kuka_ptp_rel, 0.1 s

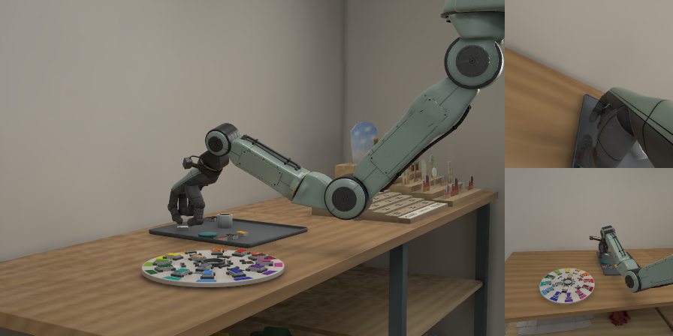R joints -15 36 82 -16 -85 28, 777 148 34, 1 4 -100, 97 -26 0, 17, tips 22 31 129, 23 81 131, 8 53 90, -13 48 80. Torso joints 544. Base. Camera -444 1566 364, 58 -81 -10, -82 -58 0

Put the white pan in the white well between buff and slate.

PTP_REL {A1 0.51, A2 1.16, A3 -2.36, A4 -1.57, A5 0.53, A6 3.77}
GRIP(17.1)
